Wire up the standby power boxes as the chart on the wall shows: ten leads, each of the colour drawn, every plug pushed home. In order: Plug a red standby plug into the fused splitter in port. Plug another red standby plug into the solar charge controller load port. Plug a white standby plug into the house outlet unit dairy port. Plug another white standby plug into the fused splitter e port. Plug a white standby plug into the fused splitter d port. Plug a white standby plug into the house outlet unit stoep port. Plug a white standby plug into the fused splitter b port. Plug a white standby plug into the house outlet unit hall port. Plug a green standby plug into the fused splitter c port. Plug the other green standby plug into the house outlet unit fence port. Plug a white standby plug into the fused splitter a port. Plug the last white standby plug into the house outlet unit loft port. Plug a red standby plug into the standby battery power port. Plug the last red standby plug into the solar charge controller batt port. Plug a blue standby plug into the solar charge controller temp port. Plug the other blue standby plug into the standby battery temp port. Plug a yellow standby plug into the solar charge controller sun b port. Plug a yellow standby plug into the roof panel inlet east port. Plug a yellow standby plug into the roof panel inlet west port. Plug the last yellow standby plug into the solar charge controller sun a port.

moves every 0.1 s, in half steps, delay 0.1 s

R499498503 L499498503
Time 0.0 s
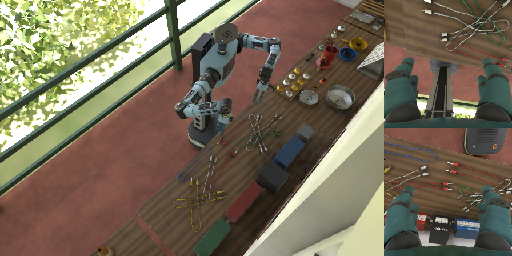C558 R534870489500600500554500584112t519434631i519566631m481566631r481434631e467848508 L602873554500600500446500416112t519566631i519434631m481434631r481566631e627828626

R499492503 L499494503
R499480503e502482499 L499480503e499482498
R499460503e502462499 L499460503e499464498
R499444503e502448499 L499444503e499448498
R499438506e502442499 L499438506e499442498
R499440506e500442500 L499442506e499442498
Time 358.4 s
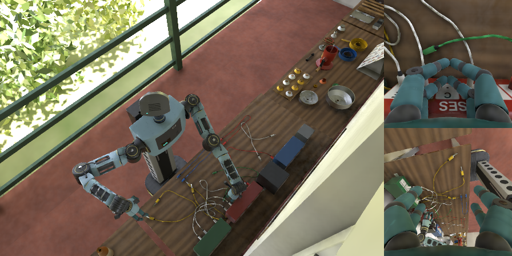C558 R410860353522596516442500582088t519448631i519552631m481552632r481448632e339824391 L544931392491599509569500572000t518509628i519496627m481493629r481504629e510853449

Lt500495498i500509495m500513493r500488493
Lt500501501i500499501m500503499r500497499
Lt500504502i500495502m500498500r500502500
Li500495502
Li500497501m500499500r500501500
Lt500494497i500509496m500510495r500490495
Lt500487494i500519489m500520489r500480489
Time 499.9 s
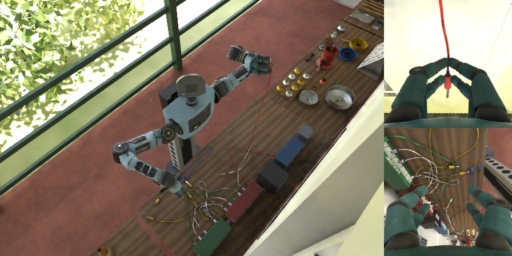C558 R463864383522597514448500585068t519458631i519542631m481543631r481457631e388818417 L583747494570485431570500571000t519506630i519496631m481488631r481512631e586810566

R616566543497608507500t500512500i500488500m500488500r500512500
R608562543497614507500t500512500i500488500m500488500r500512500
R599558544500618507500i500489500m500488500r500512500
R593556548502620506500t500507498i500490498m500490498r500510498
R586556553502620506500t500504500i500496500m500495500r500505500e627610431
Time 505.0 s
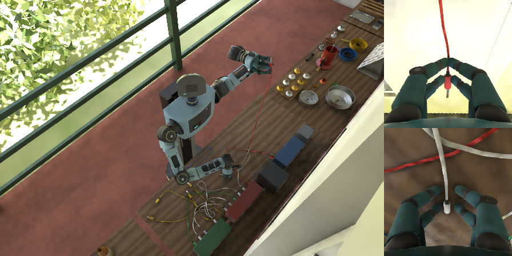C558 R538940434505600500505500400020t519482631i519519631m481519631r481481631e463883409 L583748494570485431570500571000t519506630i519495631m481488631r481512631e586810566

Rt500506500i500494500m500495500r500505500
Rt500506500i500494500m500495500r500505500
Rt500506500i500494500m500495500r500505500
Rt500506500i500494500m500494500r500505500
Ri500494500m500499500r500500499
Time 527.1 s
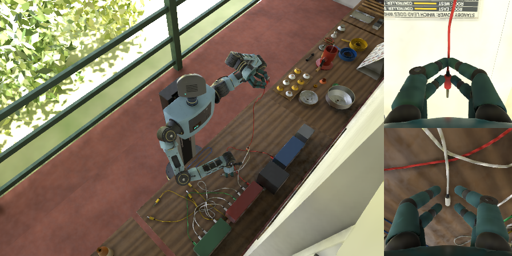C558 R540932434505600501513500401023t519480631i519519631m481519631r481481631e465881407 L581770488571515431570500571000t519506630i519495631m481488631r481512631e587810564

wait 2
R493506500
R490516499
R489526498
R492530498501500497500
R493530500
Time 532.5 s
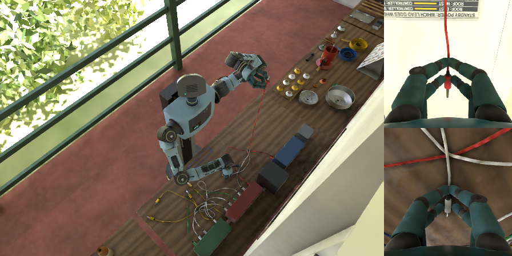C558 R538940433506600501513500401000t519497632i519508633m481516630r481484630e463883408 L581770488571515431570500571000t519506630i519495631m481488631r481512631e587810564

hold
hold
hold
hold
hold
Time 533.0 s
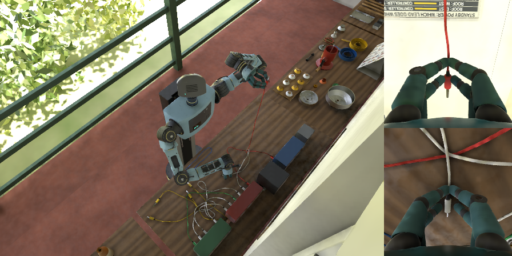C558 R538940433506600501513500401000t519497632i519508633m481519631r481481631e463882408 L581770488571515431570500571000t519506630i519495631m481488631r481512631e587810564

R498502501499500498500
R500502500
R500502500501500497500
R500502500501500497500
hold
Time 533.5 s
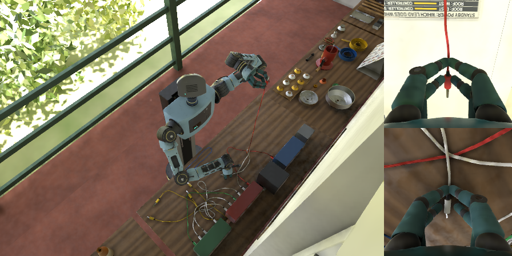C558 R539940433506600501513500401000t519497632i519508633m481519631r481481631e463883408 L580770488571515431570500571000t519506630i519495631m481488631r481512631e587810564

hold
hold
Rr500501501
Rt500503499i500492499m500496501r500504501
Rr500504500
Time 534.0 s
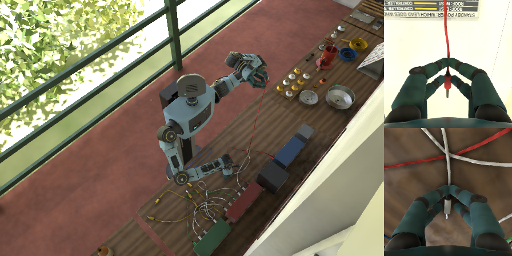C558 R539940433507600501513500401000t519497632i519508633m481519631r481482631e462883408 L580770488571515431570500571000t519506630i519495631m481488631r481512631e587810564

Ri500492498m500496500r500505500
R497502499m500494500r500506500
Rr500505500
Rm500495500r500505500
Rt500508497i500488495m500494498r500506498
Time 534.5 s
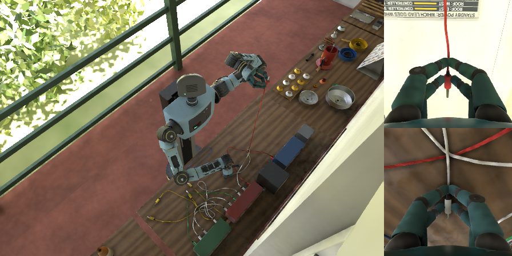C558 R539940433507600501513500401000t519495633i519507634m481513631r481486631e462883408 L581770488571515431570500571000t519506630i519495631m481488631r481512631e587810564

Rt500515492i500477488m500484492r500516492
Rt500521488i500468480m500475486r500525486
Rt500522487i500466478m500473485r500527485
Rm500474485
hold
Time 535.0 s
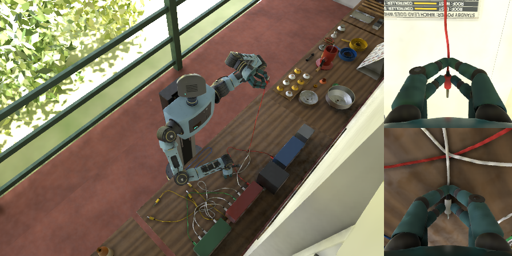C558 R539940433507600501513500401000t519497632i519507634m481511631r481489631e462883408 L581770488571515431570500571000t519506630i519495631m481488631r481512631e587810564

hold
R497490499 L493490493496500498500
R496476498 L490480485494500494500
R487458499 L487468473491500489500
R472446502500496500500e485484478 L483456463488500486500e502472470
R444446506500482500500 L479446454484500484500
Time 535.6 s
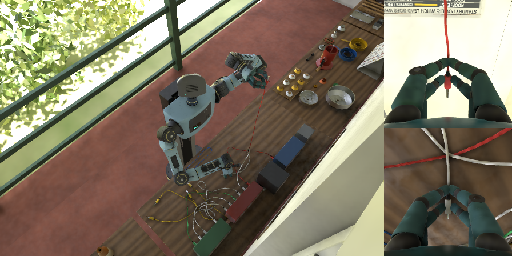C558 R538937433507600501513500401000t519497632i519507634m481511631r481489631e462882408 L580767486571511430570500571000t519506630i519495631m481488631r481512631e587808562

R417456510500464500500 L475440449482500481500
R398470513498438501500 L476436446479500480500
R390480512499414503500 L475434445479500480500
R388488505499398503500 L474436443482502481500
R390490494499390503500 L473440441484500484500
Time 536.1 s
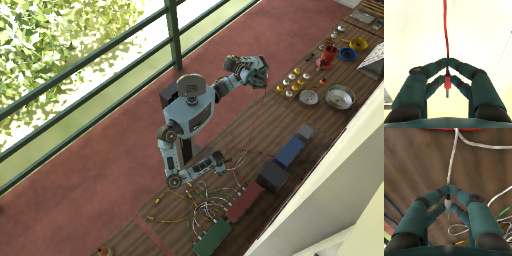C558 R525929435508600502534499406000t519497632i519507634m481511631r481489631e450878401 L577757477571497430570500571000t519506630i519495631m481488631r481512631e587801552

R393492478499386503500 L469446436489500488500
R397492461499384503500 L464452432493500493500
R401494446501384504500 L459462429
R406494435499384503500 L458472427
R409494429499384503500 L455480426e469462436
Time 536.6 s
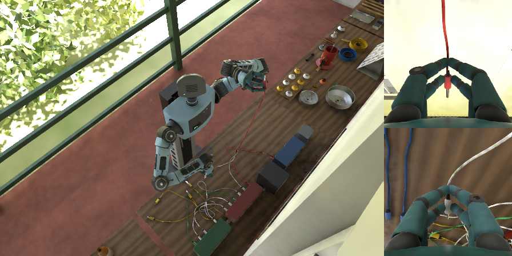C558 R502927430504600505593499464000t519497632i519507634m481511631r481489631e432866394 L571744463571485431570500571000t519506630i519495631m481488631r481512631e584792539

R409494429499384503500 L455486426e466464439
R408494432498386501500 L455488426
R404494437498392501500 L454490428
R399494447498408501500 L458492434
R396494457498426501500 L464492442
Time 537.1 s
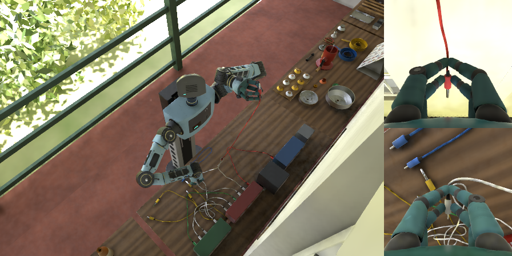C558 R483926416498600505591499542000t519497632i519507634m481511631r481489631e414849393 L562741447571485431570500572000t519506630i519495631m481488631r481512631e577785526

R401494470498450501500 L474494457
R410496481498470501500 L481494472
R430496489 L488496486
R448496494
R469498497 L498498501
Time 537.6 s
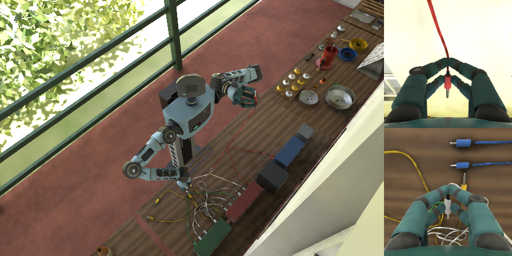C558 R464925409497600504570499571000t519497632i519507634m481511631r481489631e399834401 L556740437571485431570500571000t519506630i519495631m481488631r481512631e572782518

hold
R494500502
hold
hold
hold
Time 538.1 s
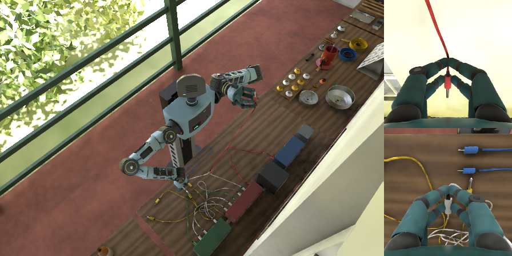C558 R461925408497600504570500572000t519497632i519507634m481511631r481489631e397830403 L556740437570485431570500571000t519506630i519495631m481488631r481512631e571782517

hold
hold
hold
hold
hold
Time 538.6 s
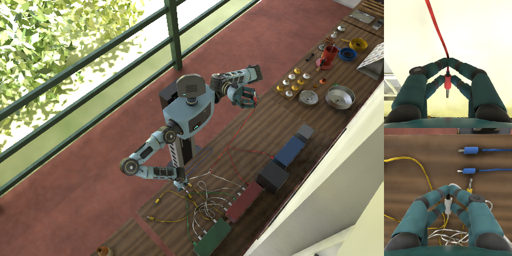C558 R460925408496600504570500572000t519497632i519507634m481511631r481489631e397830403 L556740437570485431570500571000t519506630i519495631m481488631r481512631e571782517

hold
hold
hold
hold
hold
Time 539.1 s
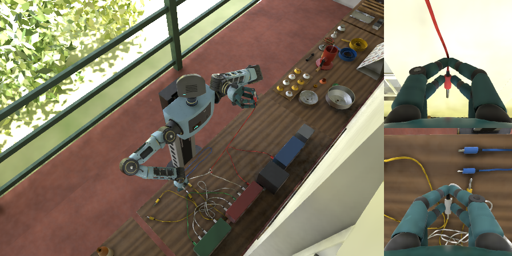C558 R460925408496600504570500572000t519497632i519507634m481511631r481489631e397830403 L556740437570485431570500571000t519506630i519495631m481488631r481512631e571782517

hold
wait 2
R506500494
R512500482
R523500466
R533498449
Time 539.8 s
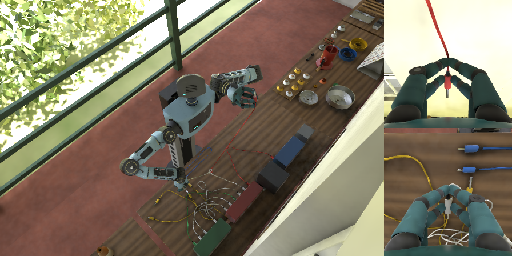C558 R461925407496600504570500572000t519497632i519507634m481511631r481489631e398831403 L556740437570484431570500571000t519506630i519495631m481488631r481512631e571782517

R545498431500498500500
R556498419
R561498411501498502500
R563496407
R562496405
